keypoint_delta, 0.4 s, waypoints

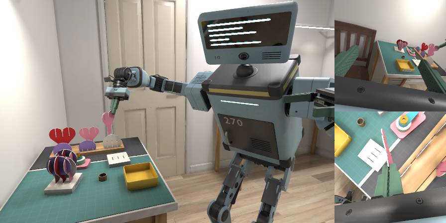R -266 195 967, -18 85 -50, -94 0 34, 1. L 330 88 497, -100 7 -2, -3 -10 99, 110. Base. Camera 1205, 0 20 98, 100 1 0

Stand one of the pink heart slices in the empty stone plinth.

R475510453553499502560499484 B500500500
